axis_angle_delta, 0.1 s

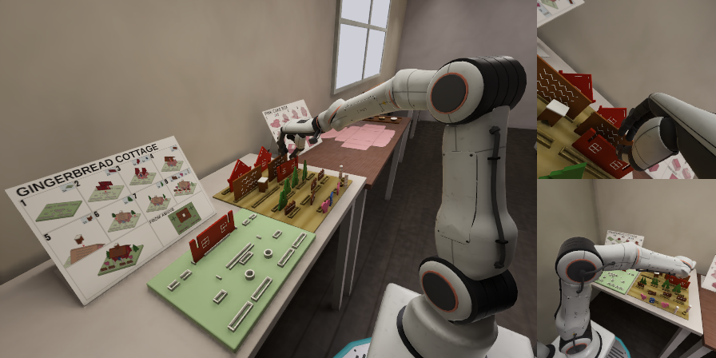R 656 -362 110, 37 -22 -90, 92 -5 39, 16, tips 21 47 177, 34 85 178, 9 85 178, -14 57 94, -30 55 85. Base. Camera 177 470 482, 51 -73 -46, -83 -56 -5

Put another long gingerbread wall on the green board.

position: 0.0 -0.4 -0.3; rotation: -0.71 -0.62 -0.35 0.6; gripper: 1.6; thumb: 0.0 0.0 0.0; index: 0.0 0.0 0.0; middle: 0.0 0.0 0.0; ring: 0.0 0.0 0.0; little: 0.0 0.0 0.0
